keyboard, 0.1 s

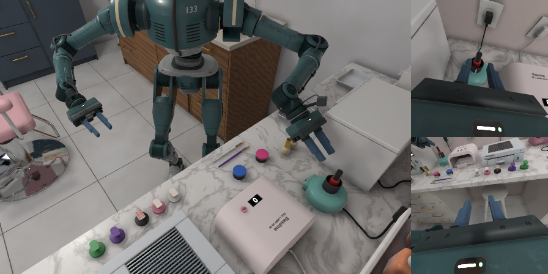R -367 600 644, 72 35 -60, -64 0 -77, 40. L 342 551 482, 52 50 -69, -80 1 -60, 34. Camera 714, -1 71 71, 100 1 0

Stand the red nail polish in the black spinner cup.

L> a11 r9 w15
